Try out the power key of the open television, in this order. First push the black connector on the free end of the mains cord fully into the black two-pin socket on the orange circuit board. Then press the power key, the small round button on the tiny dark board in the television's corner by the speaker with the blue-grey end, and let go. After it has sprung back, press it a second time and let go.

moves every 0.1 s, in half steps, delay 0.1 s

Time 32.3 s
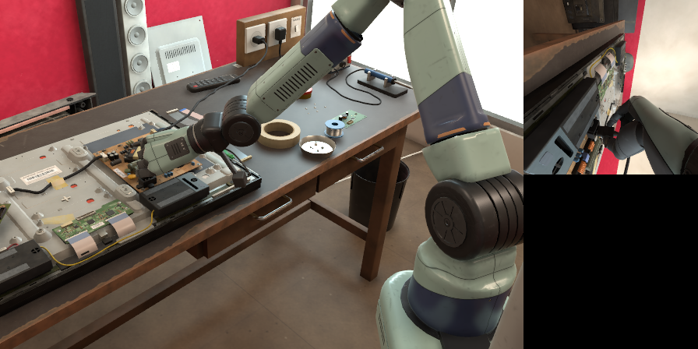C533 R447648482445560558427499432007t512532624i515563625m507545563r490543556l478542551e558544465

R497504503
hold
R497504503
R499504502
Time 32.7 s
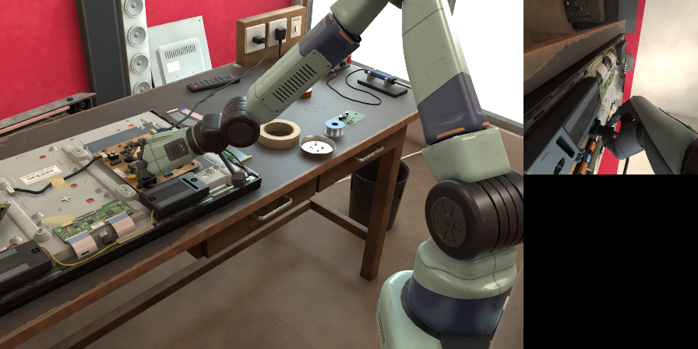C533 R446648482445560558427499432007t513532624i515563625m507545563r490543556l478542551e557544465

R500506500
R502508499t507539480i508459476
R501508498
R501508498
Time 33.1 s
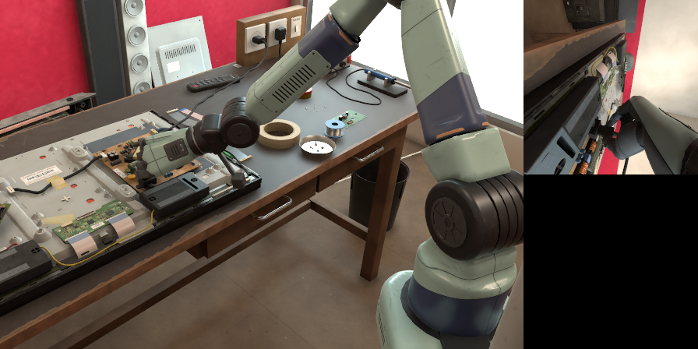C533 R446649482445560558427499432007t513532624i516563625m507545563r490543556l478542551e557545465

hold
R502506499
hold
Rt508539480i508459476
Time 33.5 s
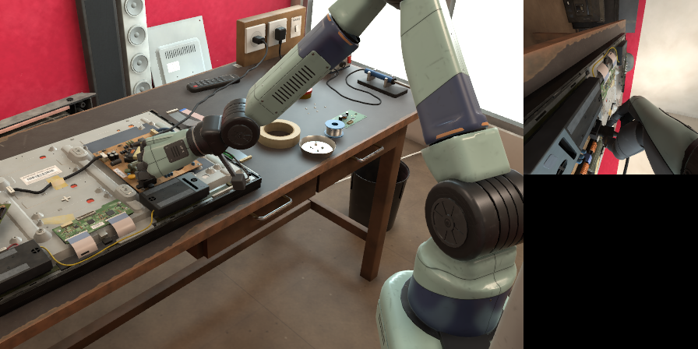C533 R446649482445560558427499432007t513532624i516563625m507545563r490543556l478542551e557545465

hold
hold
hold
hold
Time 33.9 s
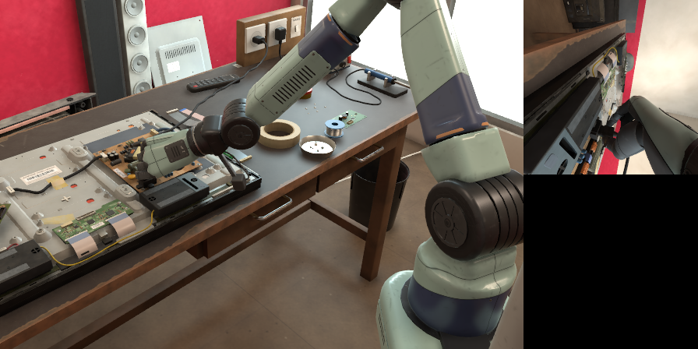C533 R447649482445560558427499432007t514532624i515563625m507545563r490543556l478542551e557545465

hold
hold
hold
R504508499502498499500t508540479
R506512498
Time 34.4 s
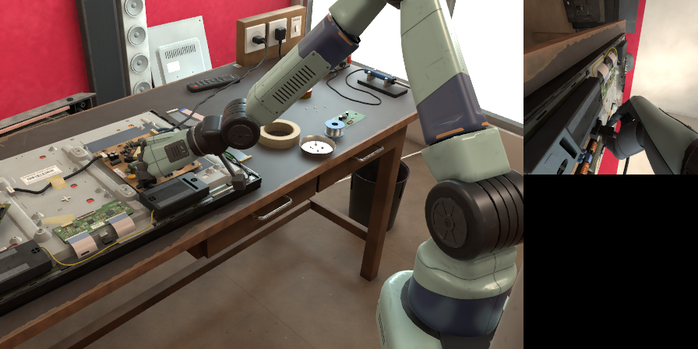C533 R447649482445559558427499432007t514532624i515563625m507545563r490543556l478542551e557545465

R506516498
R504518499502500499500
R504522499501500498500
R502524499
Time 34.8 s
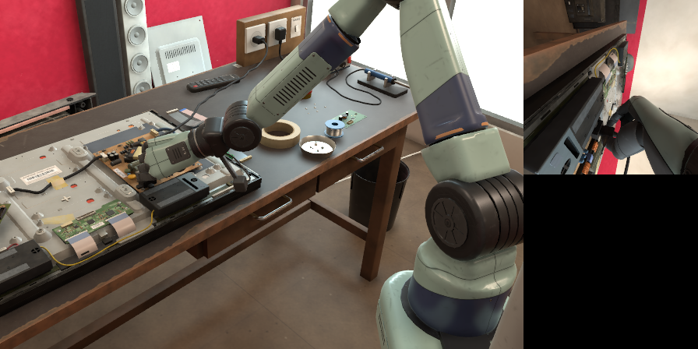C533 R447650482444558559427499431007t514532624i515564625m507545563r490543556l478542551e556545465

R502526499
R502526501
R502526501t508539479i509459477
hold
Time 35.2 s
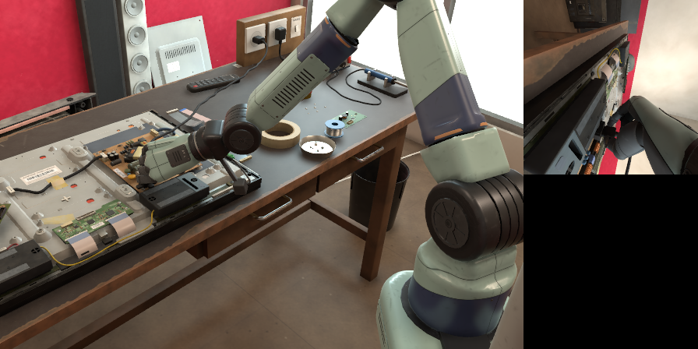C533 R447651482444558559427500431007t510533623i515564625m507545563r490543556l478542551e555545465

hold
hold
R501518502
hold
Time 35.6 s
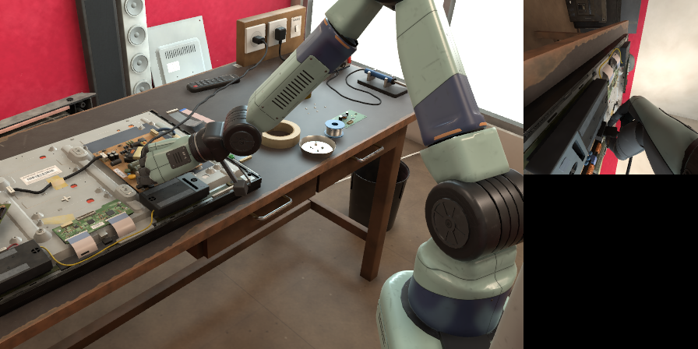C533 R447652482444558559427499432006t507534622i515565625m507545563r490543556l478542551e555545465

hold
R501512502
R501506502
R501502502
R499498502t509530487i506466485
Rt503511497i502488497
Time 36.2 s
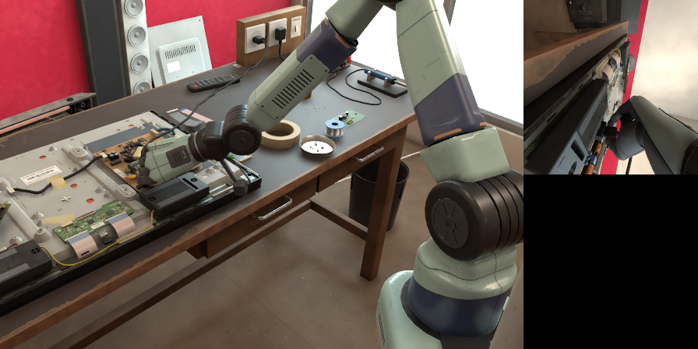C533 R447651482444559559427500431006t508533622i515565625m507545563r490543556l478542551e555545465

Rt499499500i500501500
Rt499497500i499503500
R500502500t499496500i499505500
Rt504492500i500506499m500499505r500498503l500499504
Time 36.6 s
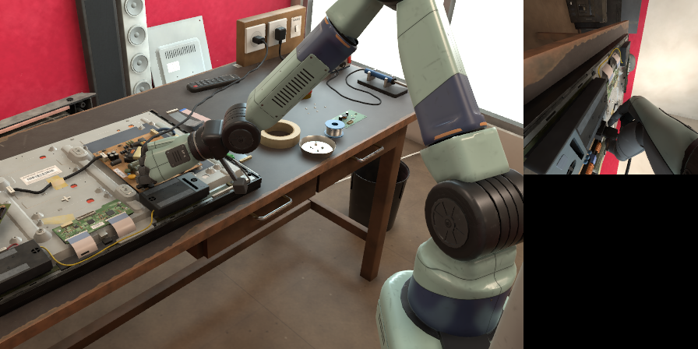C533 R447652482445559559427500431013t507528623i515568626m507545563r490543556l478542551e555545465

Rt508493501i500503500m500498507r500499503l500499503
Rt509494501i501500500m500498508r500498507l501498506
Rt505499501m500500506r500500504l500499503
Rt501501501i500499500m500501505r500500504
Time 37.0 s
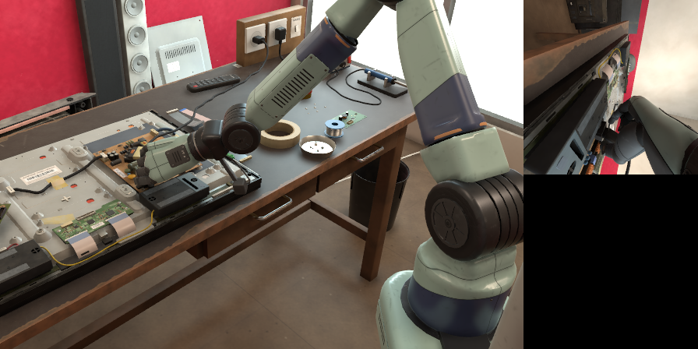C533 R447652482445559559427500431020t515521624i515571625m507542570r490541561l478540555e555545465

Rt500502500r500500502l500500502
R498494501490500495500r500500502
R497490503482500487500t500501500
R495488506473500479500r500499501l500500502
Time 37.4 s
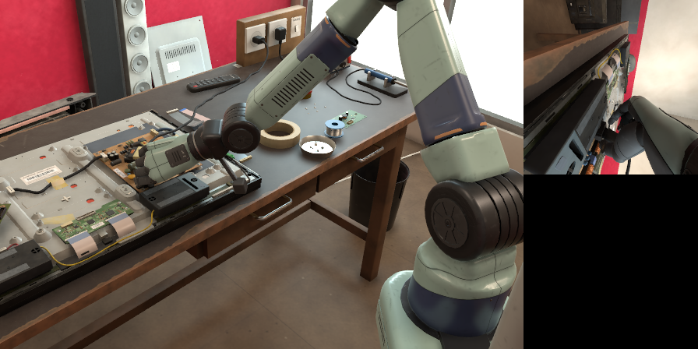C533 R447651482446562557427499431019t515523624i515570625m507544574r490541564l478540558e557546467

R495484510468500476500r500499501
R494476516466502474500r500499501l501500501e610652645
R494466523459502472500e592670634
R493460525453502468500e556658600
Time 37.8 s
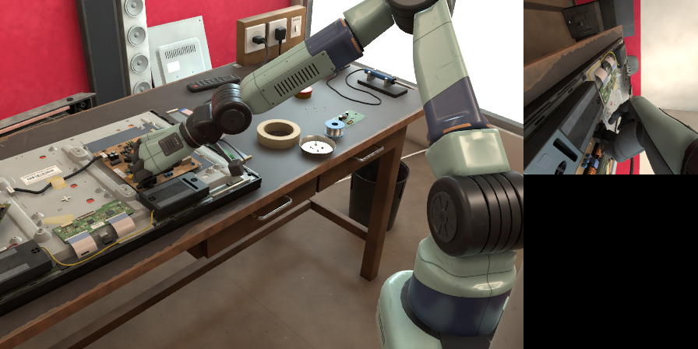C533 R446650482456577545427498432019t515523625i515570625m507544574r490540566l479540559e572564486

R493464521448500463500
R494468516445498462500
R494472514445496462500
R493474512448496465500
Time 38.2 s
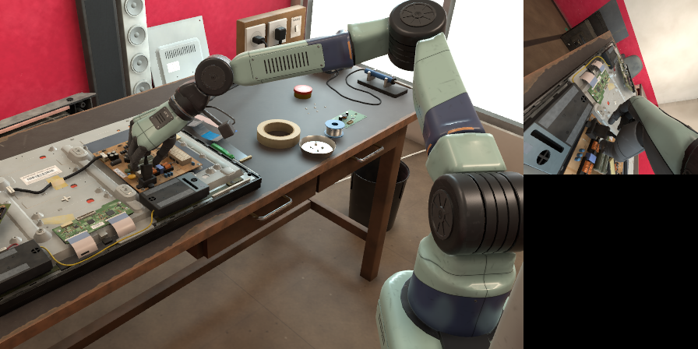C533 R446645485472593522426494433019t515523625i515570625m507544574r490540566l479540559e573581495

R493478510456498469500
R494484508466498474500
R497490505479500483500
hold
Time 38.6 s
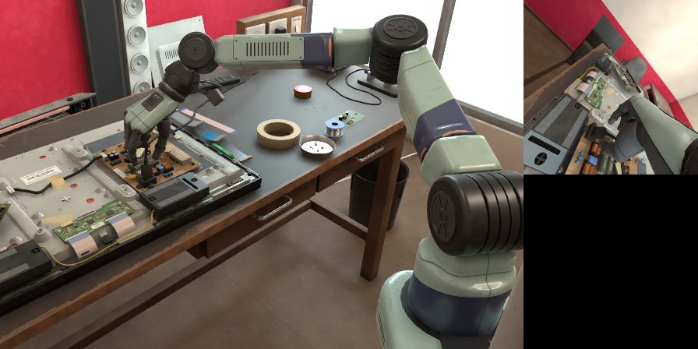C533 R445643485486599502425491434019t515523625i515570625m507544574r490540566l479540559e566587496

hold
R500500500
hold
hold
R500504508493500506500t500505499i500496499
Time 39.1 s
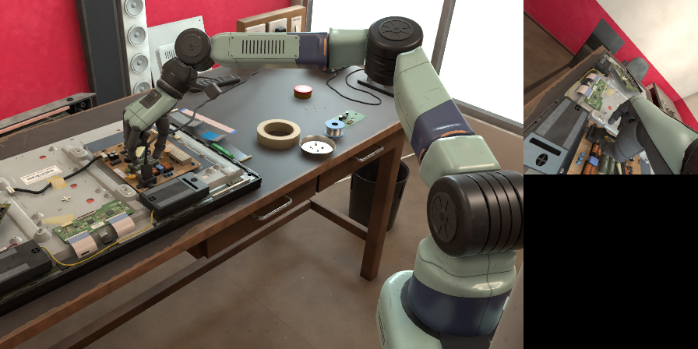C533 R445642486487599500425491435019t515523625i515570625m507544574r490540566l479540559e565587496

R499508513489500512500t501516496i502485496m500500498r500500498l500500498
R500508515489500512500t500505500i500496500m499500500r500500501l500499500
Rt500501501i500499501r500500501
Rt499498502i499503502
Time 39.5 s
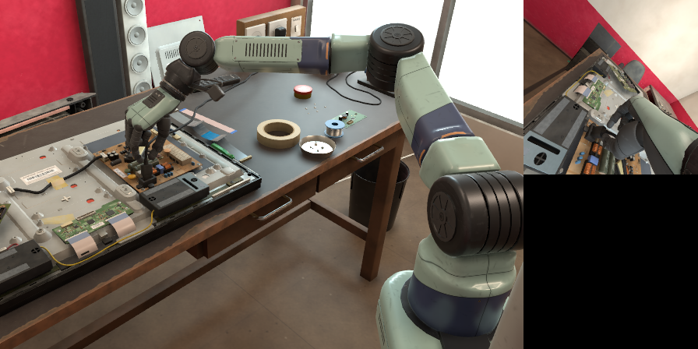C533 R445643487482598496426484435008t515531624i516564625m506544574r490540566l479539559e567591497

Rt500502501i500498501m500500501l500500501
Rt500504500i500496500
Rt500506500i500495500
Rt500505500i500495500
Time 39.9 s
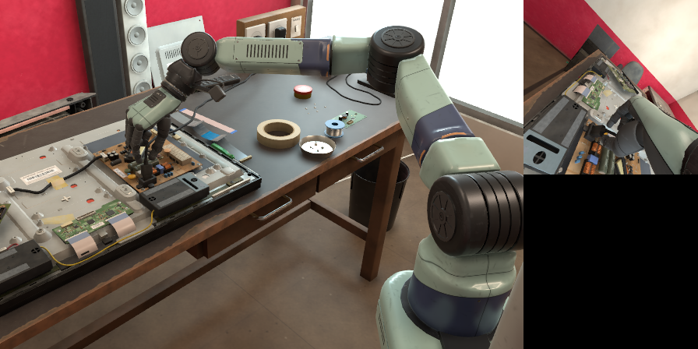C533 R445643487482598495426483435004t515533625i516562625m506543574r490540566l479539560e567592497

Rt500505500i500495500
Rt500505500i501495500
Rt500505500i501494500
Rt500506500i501494500
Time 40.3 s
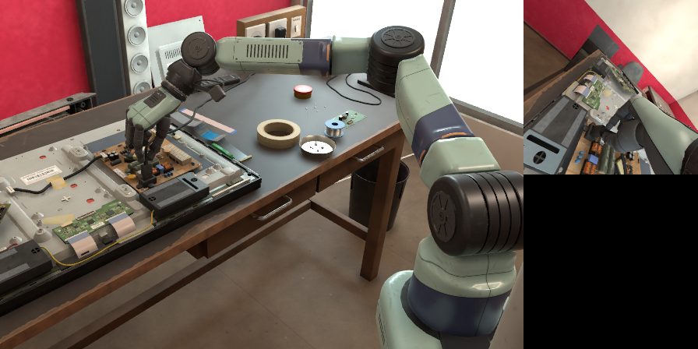C533 R445643487482598495426483435000t515538625i516557626m506543574r490540566l479539560e567592497

Rt500508499i501493499
Rt500507498
Rt502524490i504476490m500500498r500500498l500500498
Rt505539480i508462479m500500497r500500497l501500497
